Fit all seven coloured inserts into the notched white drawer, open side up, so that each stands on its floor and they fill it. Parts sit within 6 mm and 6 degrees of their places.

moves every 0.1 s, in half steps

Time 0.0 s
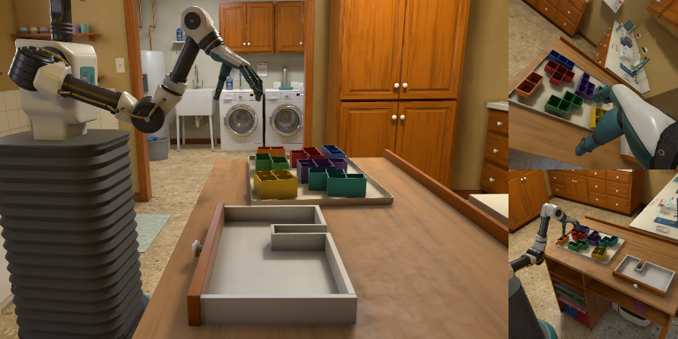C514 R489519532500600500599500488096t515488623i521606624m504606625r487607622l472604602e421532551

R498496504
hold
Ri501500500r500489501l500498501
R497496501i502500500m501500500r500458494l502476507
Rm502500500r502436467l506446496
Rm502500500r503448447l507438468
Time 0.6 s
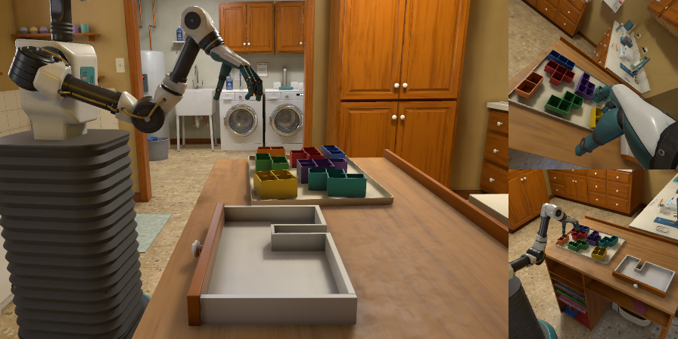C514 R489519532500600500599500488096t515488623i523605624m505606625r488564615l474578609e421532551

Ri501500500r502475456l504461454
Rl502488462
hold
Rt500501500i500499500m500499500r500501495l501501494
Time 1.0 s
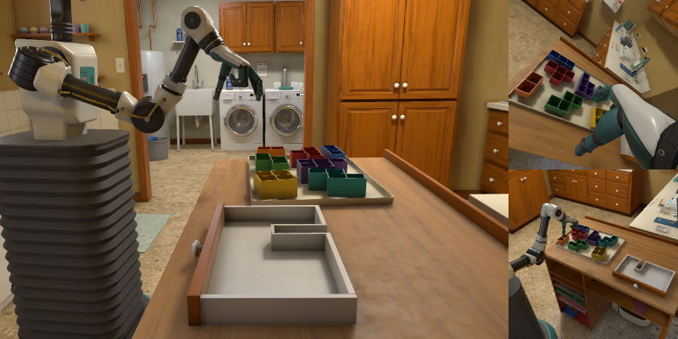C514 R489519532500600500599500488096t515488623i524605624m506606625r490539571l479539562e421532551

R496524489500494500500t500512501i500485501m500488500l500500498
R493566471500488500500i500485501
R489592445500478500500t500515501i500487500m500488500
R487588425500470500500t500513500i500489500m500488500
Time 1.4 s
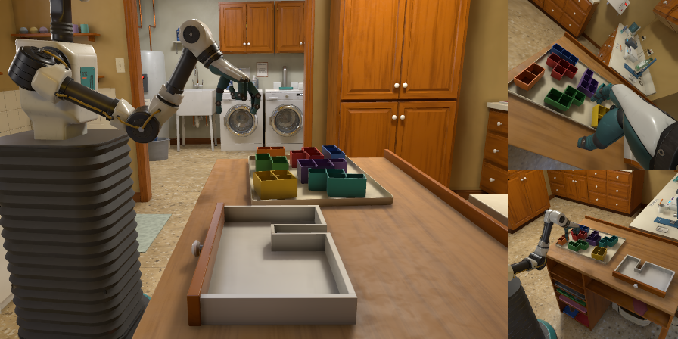C514 R488530526500600500600500496077t515500624i524590625m506594625r490540567l478539560e417541545

R484578412500464500500t500514500i500488500m500488500
R484576408500462500500t500513500i500488500m500488500
R483566410501462498500t500512500i500488500m500488500
R483550410501462498500t500510500i500488500m500488500
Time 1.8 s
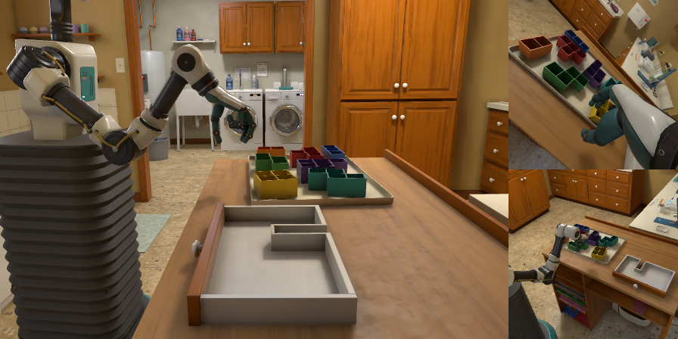C514 R485546508499600500598501522047t515516624i524576625m506580625r490540567l478539560e408552520

R484532412501462498500t500509500i500488500m500488500
R485522410500464500500t500509500i500495500m500488500
R485512410500464500500t500509500i500495500m500495500
R485506410501464498500t500503500i500497500m500495500
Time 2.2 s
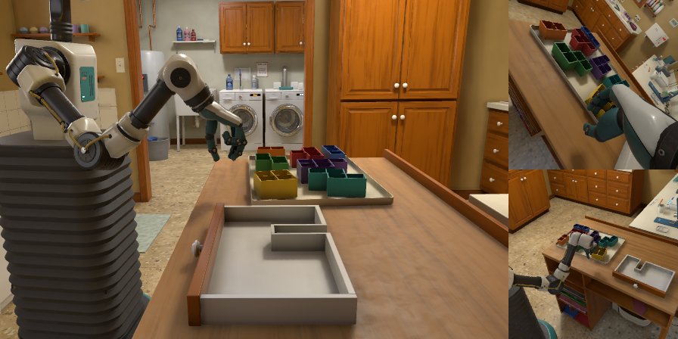C514 R481552489499600500589501546024t515527625i524566626m506566626r490540566l478539560e401549498

R485500410501462498500t500504500m500497500
R485500410501462498500t500504499i500497499m500496499r500500499l501500499
R487498420500468500500t500500499i500499500m500499500l501500500
R487498435500474500500t500501500
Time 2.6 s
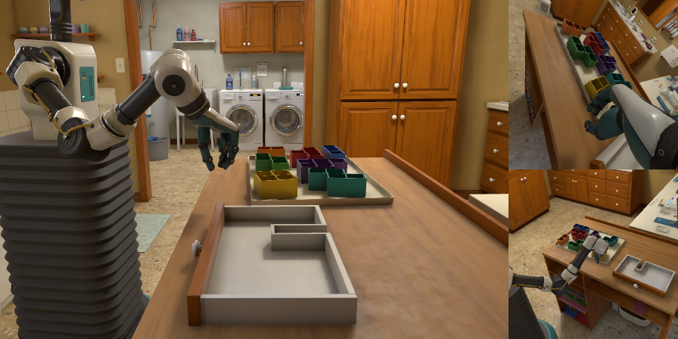C514 R479553471500600500574500567016t515531624i524562625m506562625r490540566l479539559e399538486

R490496463500482500500
R494496484
hold
hold
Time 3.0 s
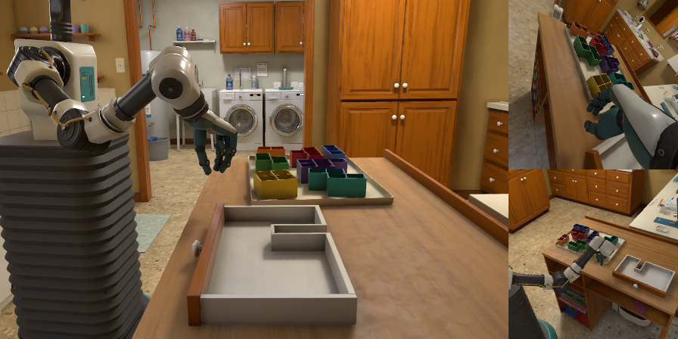C514 R478553465500600501568500573017t515531624i524562626m506563626r490540566l479539559e401534484

hold
R498496504
hold
R498492505
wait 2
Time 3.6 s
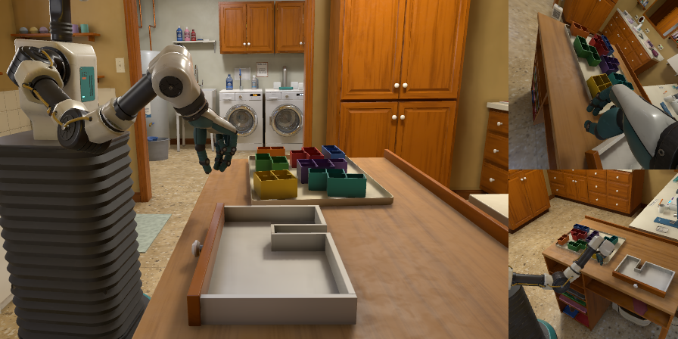C514 R478552466500600500569500573016t515531624i524562626m506563626r490540566l479539559e401534484

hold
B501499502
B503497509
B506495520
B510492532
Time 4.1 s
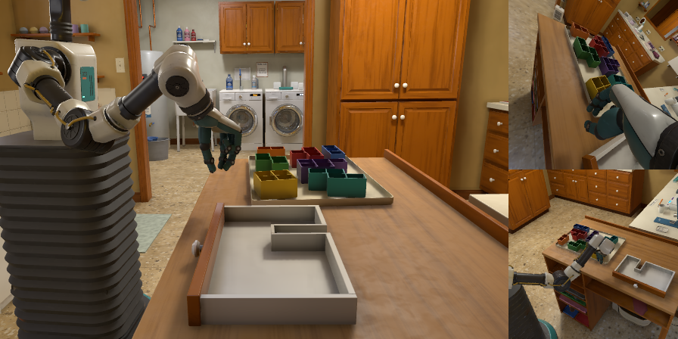C514 R481552468500600500567500575016t515531624i524562626m506563626r490540566l479539559e404534484

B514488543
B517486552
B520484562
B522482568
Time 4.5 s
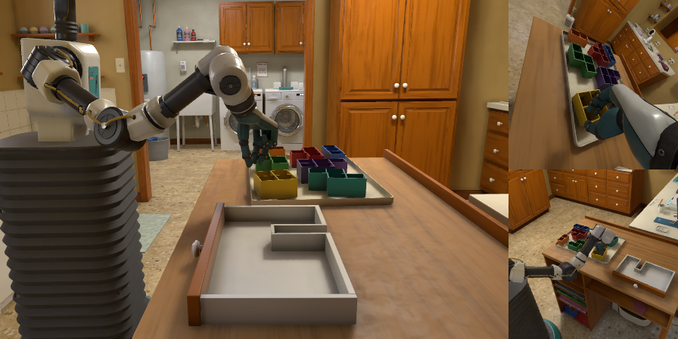C514 R503552483500600501555500583016t515531624i524562626m506563626r490540566l479539559e424534488

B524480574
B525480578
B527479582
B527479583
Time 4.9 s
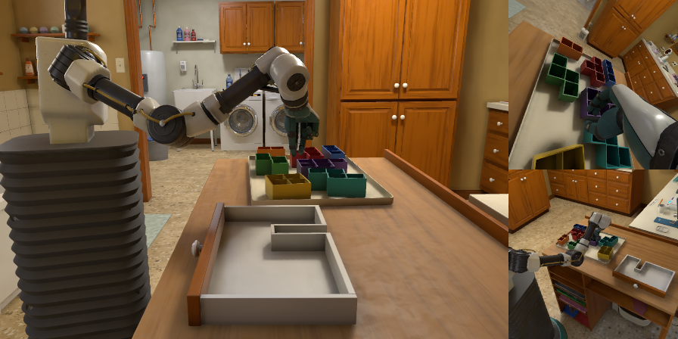C514 R530552512500600500535500594016t515531624i524562626m506563626r490540566l479539559e453534499

B527479582
B525480578
B524481573
B522483568
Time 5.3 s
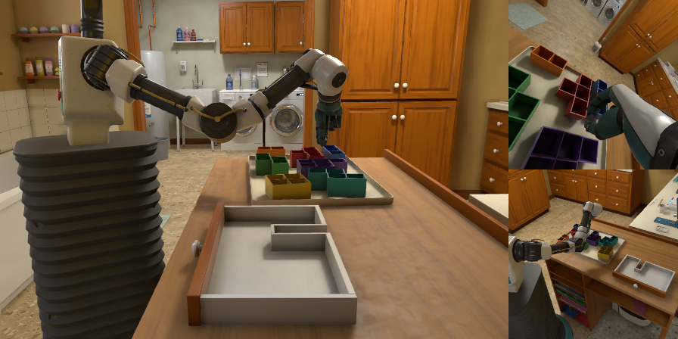C514 R552553547499600500513500599016t515531624i524562626m506563626r490540566l479539559e479534516

B520485561
B516487551
B513489540
B509491531
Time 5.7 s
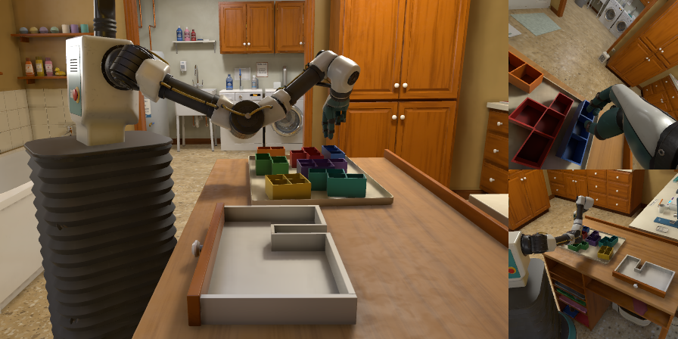C514 R561553573499600500498500600016t515531624i524562626m506563626r490540566l479539559e493534531

B506495519
hold
hold
hold
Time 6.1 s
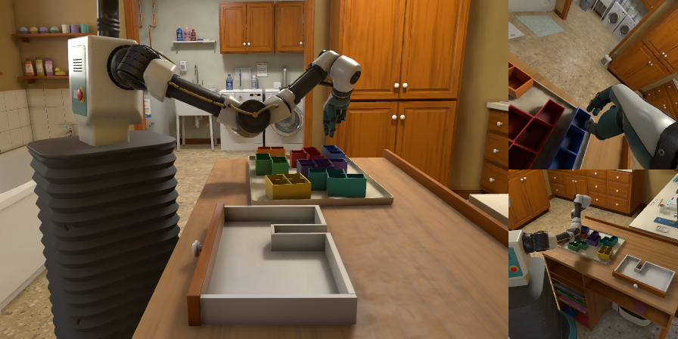C514 R562552578500600500494500600016t515531624i524562626m506563626r490540566l479539559e496534535

hold
hold
hold
hold
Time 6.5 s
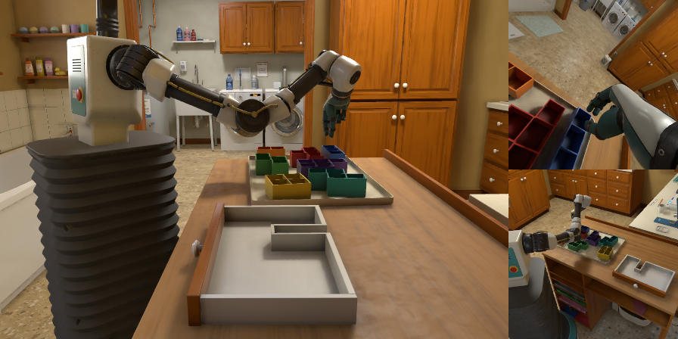C514 R562552578500600500494500600016t515531624i524562626m506563626r490540566l479539559e496534535

hold
hold
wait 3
R498518484500502500500
R498538469498504499500
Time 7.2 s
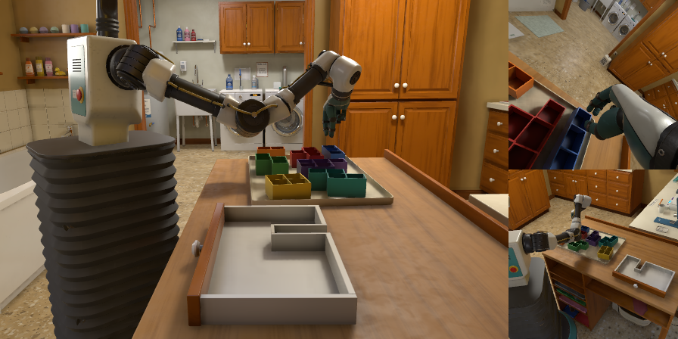C514 R562554578500600500495500600016t515531624i524562626m506563626r490540566l479539559e496535534

R497548472
R496542489
R498538499
R497532501
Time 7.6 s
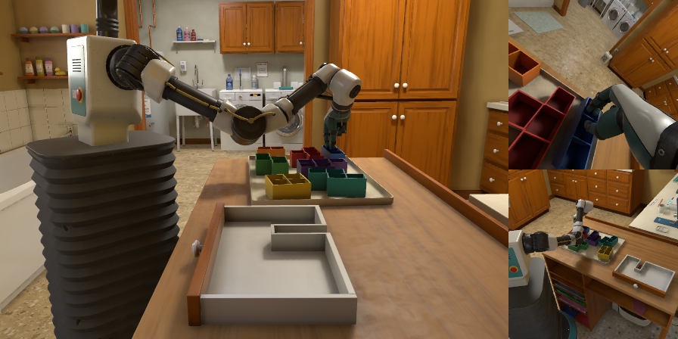C514 R562563574500600499496500600016t515531624i524562626m506563626r490540566l479539559e494539530

R497522501
R496512500
R496504500
hold
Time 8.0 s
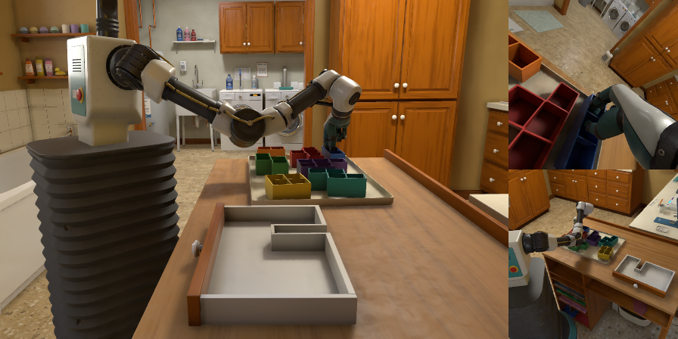C514 R562567574500600499496501600016t515531624i524562626m506563626r490540566l479539559e493540530

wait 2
Rt500505500i500495500m500495500
hold
Rt500505500i500494500m500494500
Rt500505500i500494500m500494500
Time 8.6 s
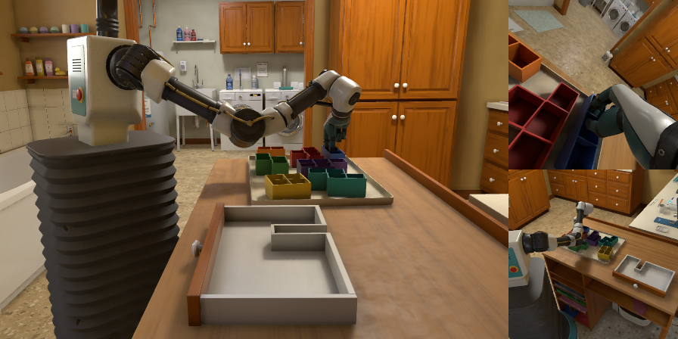C514 R562567574500600499496501600007t515536624i524558626m506558626r490540566l479539559e493540530

Rt500504500i500494500m500494500
Rt500504500i500494500m500494500
Rt500505500
Rt501511496i498494497m500495497r500500499l500500499
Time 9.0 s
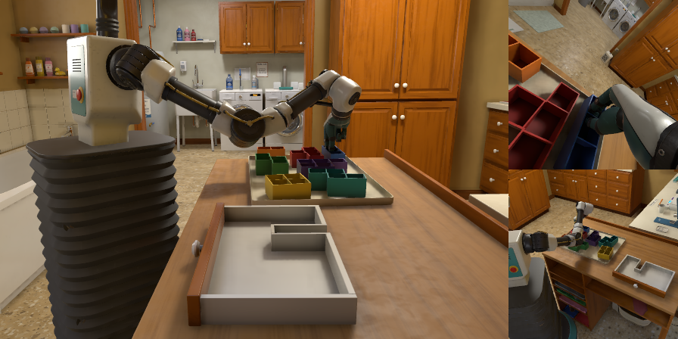C514 R562567574500600500496500600000t515538625i524553626m506553626r490540566l479539559e493540530

Rt502522490i497489495m499491494r500500497l500500497
Rt504531484i496485493m499486491
Rt504529485i496486493r500500497l501500497
Rt504529485i495485493m500486492r500500498l501499497
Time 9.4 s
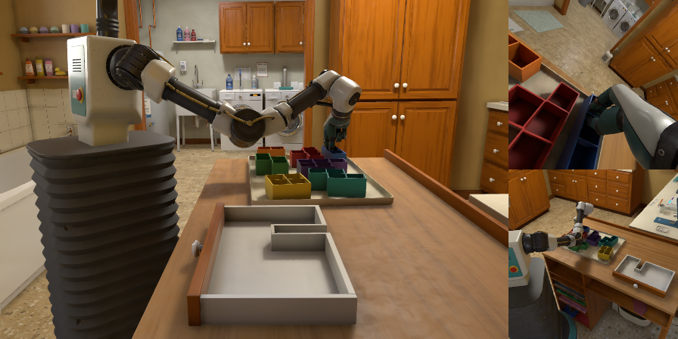C514 R562567574500600500496500600000t515540624i525551625m503552625r490540563l479539556e493540530

hold
Rl501499499
Ri498483493
hold
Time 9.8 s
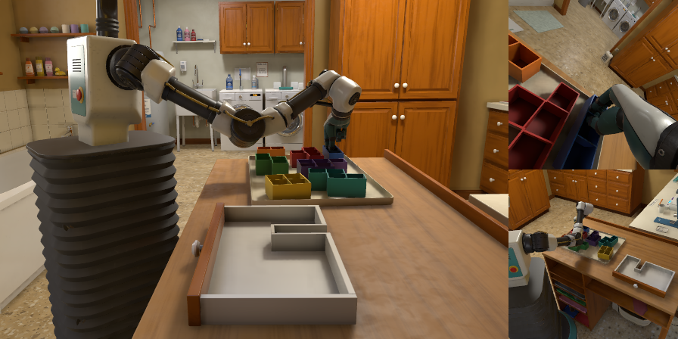C514 R562567574500600500496500600000t514541624i521553626m505552625r490540562l479538555e493540530

Rt504528486
hold
hold
hold
hold
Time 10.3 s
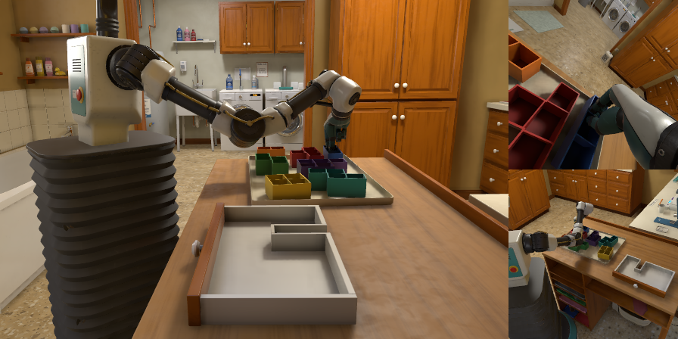C514 R562567574500600500496500600000t514541624i519553626m505551625r490540562l479538555e493540530

R498486499
R498474499
R497456501
R496444500
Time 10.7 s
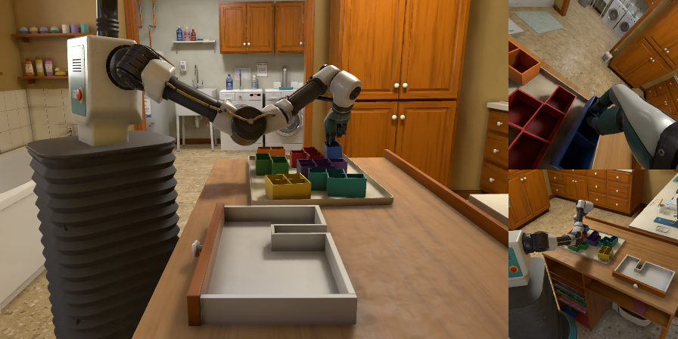C514 R563562574500600500496500600000t514541624i519553626m505551625r490540562l479538555e494539530

R496434500
R495436502500502500500
R496442520501510498500
R495454537501522498500
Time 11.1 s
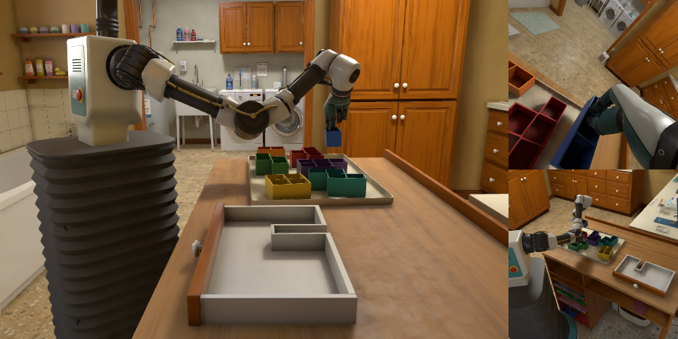C514 R562550576501600500501500600000t514541624i519553626m505551625r490540562l479538555e496535531

R494472533500540500500
R495486515500556500500
R496496500500564500500
R496496498501566498500
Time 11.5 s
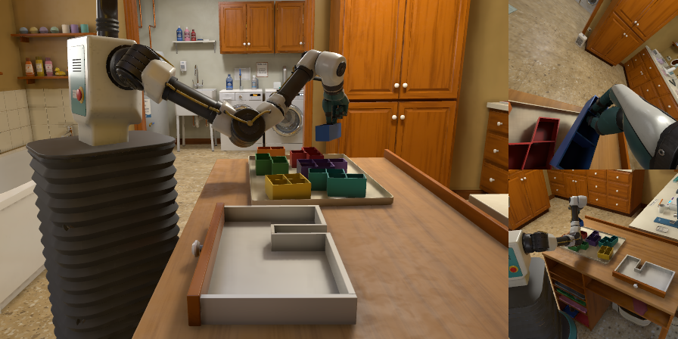C514 R562548579500600500538500592000t514541624i519553626m505551625r490540562l479538555e493541531

R497496501500566500500
R497496503500564500500
R497496503500554500500
R496498500500542500500
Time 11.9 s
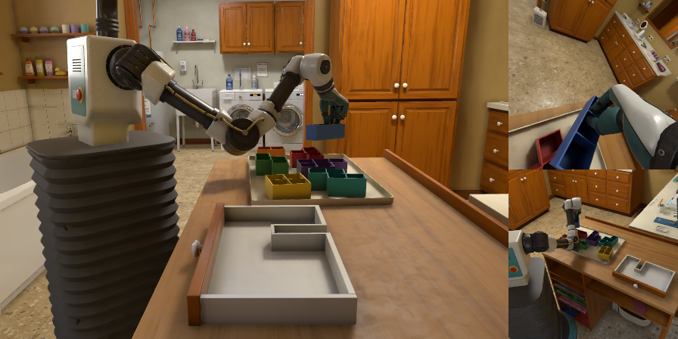C514 R562548579500600500572500569000t514541624i519553626m505551625r490540562l479538555e489547533

R496496498500524500500
hold
R497496501498500499500
hold
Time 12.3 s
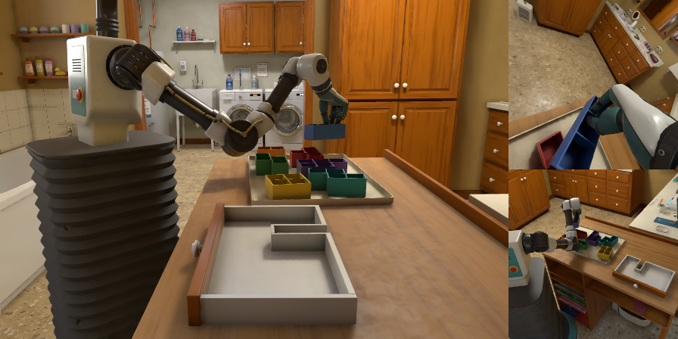C514 R562548579500600500577500564000t514541624i519553626m505551625r490540562l479538555e488548535

hold
hold
B499500497
B498498489
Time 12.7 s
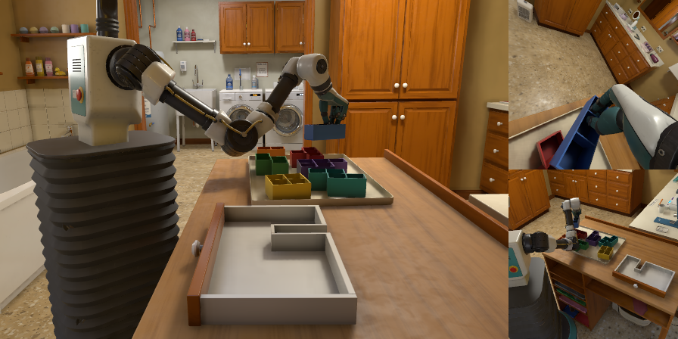C514 R562549578500600500577500564000t514541624i519553626m505551625r490540562l479538555e488548535

B496495477
B493493465
B490491453
B488490443
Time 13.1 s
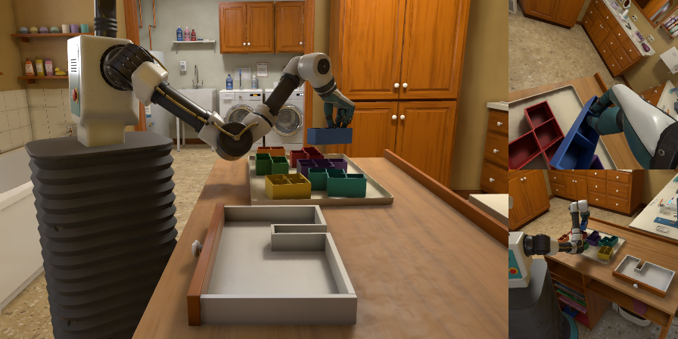C514 R563548554500600499584500555000t514541624i519553626m505551625r490540562l479538555e484548521

B486488434
B485487428
B484486423
B483486420
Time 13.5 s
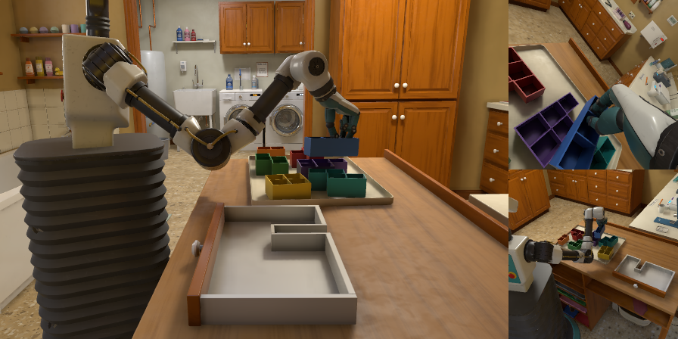C514 R555548509500600500593500536000t514541624i519553626m505551625r490540562l479538555e473548495

B483486419
B483486420
B484487424
B485488430
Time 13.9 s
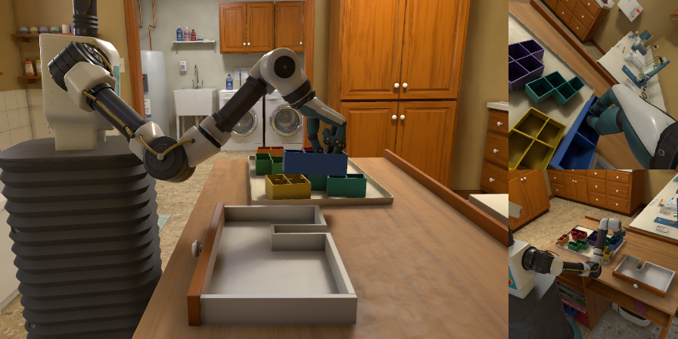C514 R537548463500600500599500514000t514541624i519553626m505551625r490540562l479538555e453548468

B487489438
B489490446
B491492457
B494494469
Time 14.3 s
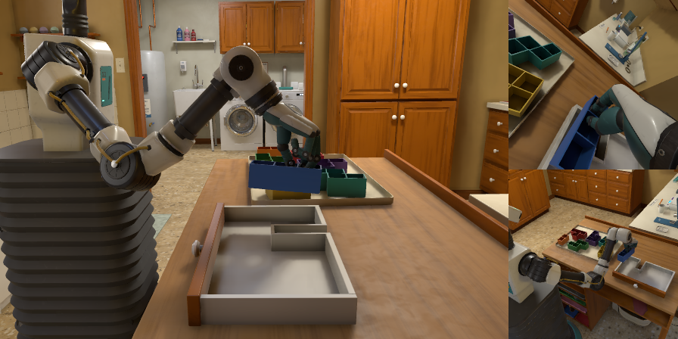C514 R520548437500600500600500499000t514541624i519553626m505551625r490540562l479538555e436548453

B496497481
hold
hold
hold
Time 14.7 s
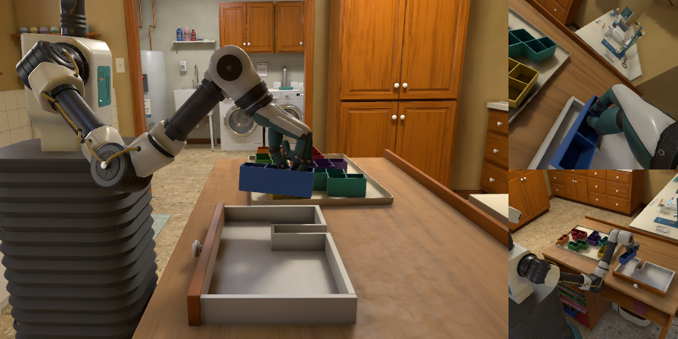C514 R517548433500600499600500497000t514541624i519553626m505551625r490540562l479538555e432548450

hold
hold
hold
hold
hold
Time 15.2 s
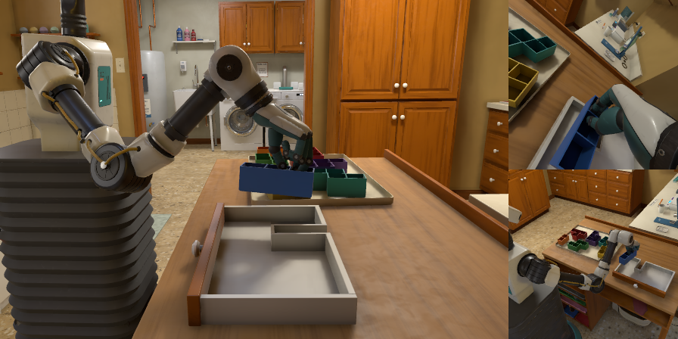C514 R517548433500600499600500497000t514541624i519553626m505551625r490540562l479538555e432548450

R500496509503492497500
R504496515508482492500
R505496519508478491500
R503498519508478491500
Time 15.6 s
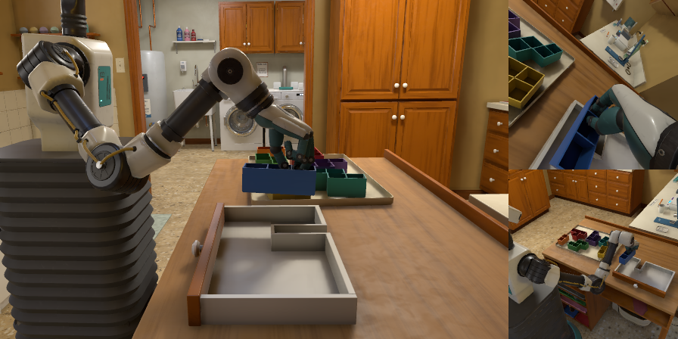C514 R518548435504600503600496506000t514541624i519553626m505551625r490540562l479538555e430548447

R501512513505486493500
R499528506
R498538504
R499536502
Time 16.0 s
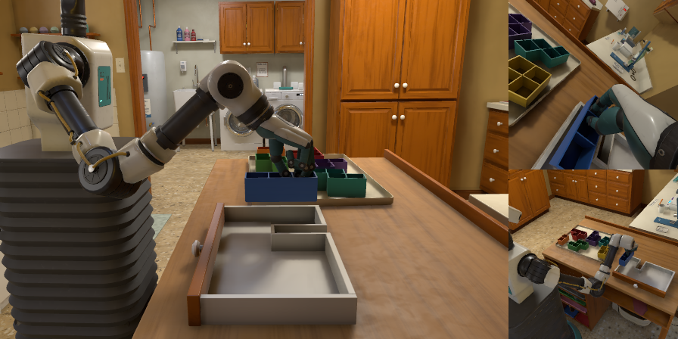C514 R519554437506600506599493512000t514541624i519553626m505551625r490540562l479538555e427550446

R497524501
R497510501
R499500502
hold
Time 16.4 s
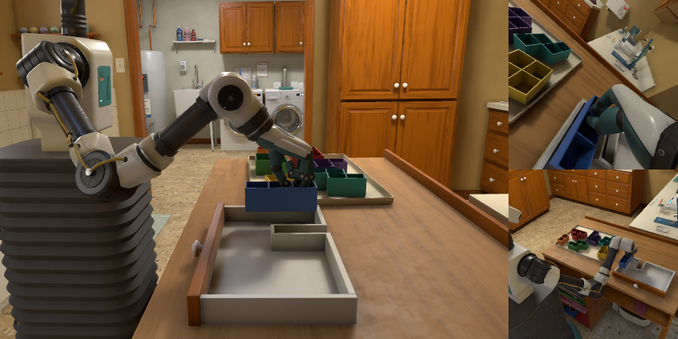C514 R519558437506600506599493512000t514541624i519553626m505551625r490540562l479538555e426552446

hold
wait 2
R497498503
R497502503
R497504501
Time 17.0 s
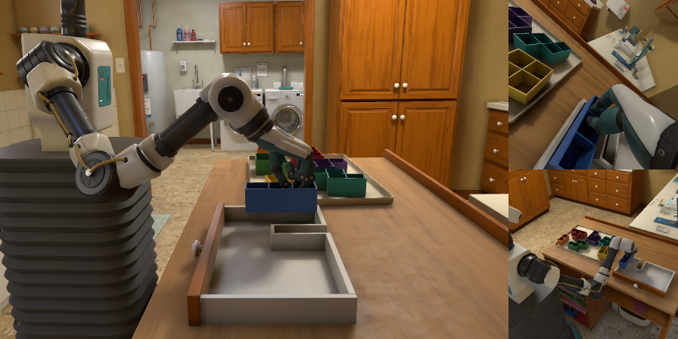C514 R519558437506600506599493512000t514541624i519553626m505551625r490540562l479538555e425552447

R497504501
R497504501
R498504504
R498504504
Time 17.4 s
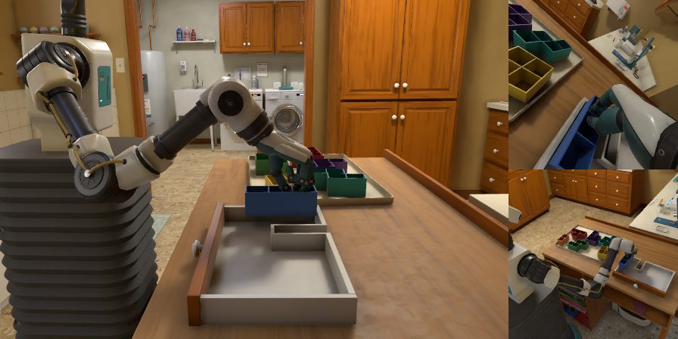C514 R519560437506600506599493512000t514541624i519553626m505551625r490540562l479538555e425553447

R500506504
R498506504
R498508504
R498508504
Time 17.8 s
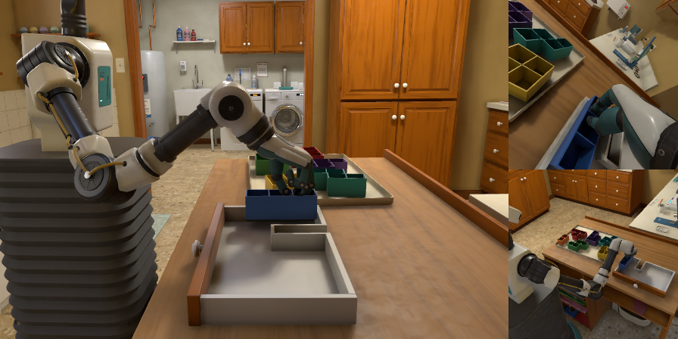C514 R519562437506600506599493512000t514541624i519553626m505551625r490540562l479538555e424554447

R500508504
R500508504
R498508504
R498508504
